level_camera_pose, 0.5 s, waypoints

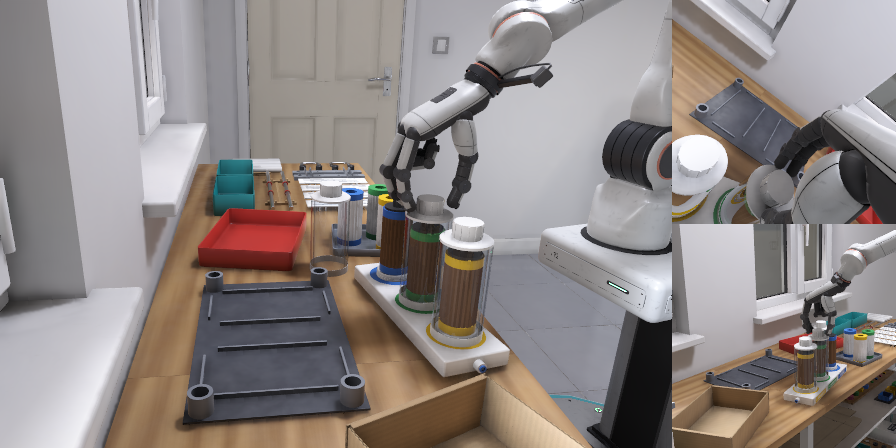R 166 262 882, 1 100 0, -99 1 -16, 56, tips 22 28 176, 33 105 178, 9 106 178, -14 57 94, -31 55 85. Base. Camera 484, 1 33 94, 100 -3 0
R541565470501600500401501484056t500500500i500500500m500500500r500500500l500500500 B500500500

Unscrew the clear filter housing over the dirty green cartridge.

R541565470501600500406501534056r500500499
